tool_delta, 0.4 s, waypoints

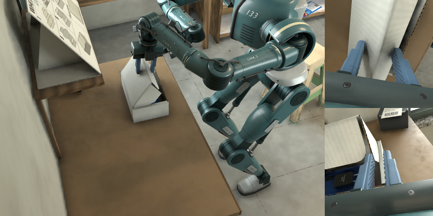R -80 1055 1263, -92 29 -26, -27 2 96, 16. L -92 1023 1137, -13 99 -4, 95 14 28, 46. Base. Camera 1184, -2 74 68, 100 3 0

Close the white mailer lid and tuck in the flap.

R519584512499488500500 L499529533542500499499 B500500500
